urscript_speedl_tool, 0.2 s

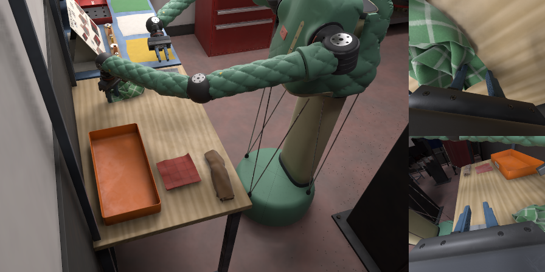R -148 1005 1491, 28 37 -89, -95 0 -31, 28. L -389 1146 1352, 2 100 4, -47 4 -88, 42. Base. Camera 2011, 4 72 70, 100 -5 0

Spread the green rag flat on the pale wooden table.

speedl(in_tool([0.000, 0.000, 0.000, 0.00, 0.00, 0.00]), a=5) # right
rq_move(190) # right
speedl(in_tool([-0.002, -0.003, 0.004, -0.16, -0.01, 0.02]), a=5) # left
rq_move(158) # left
set_base([0.000, 0.000, 0.00])
